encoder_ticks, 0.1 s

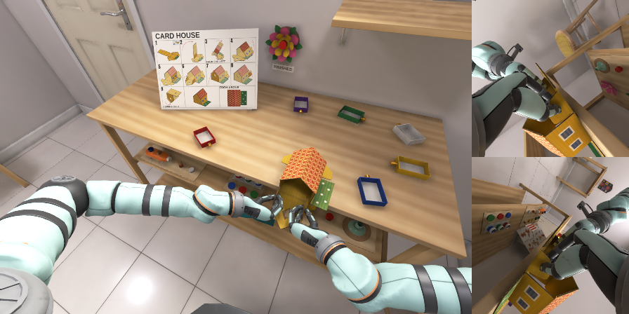R joints 63 48 -97 121 -18 -60 36, 450 -38 24, 94 4 -33, -8 99 -10, 0, tips 12 32 104, 16 42 105, 3 43 105. L joints 46 53 -70 112 -5 -8 -21, 466 38 24, 86 -40 -32, 45 89 10, 0, tips 13 -33 104, 16 -43 105, 3 -41 105. Torso joints 209. Base. Camera 160 27 548, 61 24 -75, 31 -95 -5
2764,2599,948,3429,1845,1360,2457,0,12,32,104,16,42,105,3,43,105,2570,2656,1248,3325,1996,1960,1811,0,13,-33,104,16,-43,105,3,-41,105,209,0,0,2048

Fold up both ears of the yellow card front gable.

2824,2605,938,3444,1965,1384,2413,0,15,51,96,16,27,98,3,38,102,2692,2678,1144,3339,2076,1913,1849,0,13,-53,96,16,-29,99,4,-37,103,209,0,0,2048
